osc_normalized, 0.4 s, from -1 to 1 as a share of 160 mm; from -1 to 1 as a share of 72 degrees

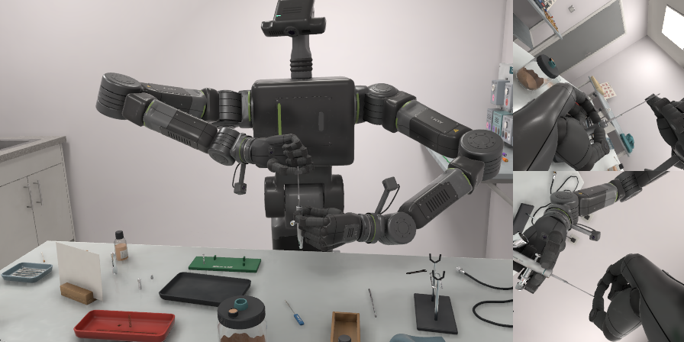R 445 -30 266, 94 34 -9, -34 94 4, 0, tips 18 40 106, 20 50 108, 7 43 70, -10 41 62, -21 40 56. L 439 -43 176, -38 -91 17, -92 38 -3, 0, tips 18 -35 106, 19 -55 108, 7 -45 62, -11 -43 55, -23 -42 51. Base. Camera 1377 -72 502, -97 -5 -24, -4 100 -4

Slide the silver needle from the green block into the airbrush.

[0.001, 0.001, -0.129, 0.000, 0.000, 0.000, 1.00, 0.000, 0.000, 0.000, 0.000, 0.000, 0.000, 0.000, 0.000, 0.000, 0.000, 0.000, 0.000, 0.000, 0.000, 0.000, 0.000, 0.000, 0.000, 0.000, 0.000, 0.000, 1.00, 0.000, 0.000, 0.000, 0.000, 0.000, 0.000, 0.000, 0.000, 0.000, 0.000, 0.000, 0.000, 0.000, 0.000, 0.000, 0.000, 0.000, 0.000]
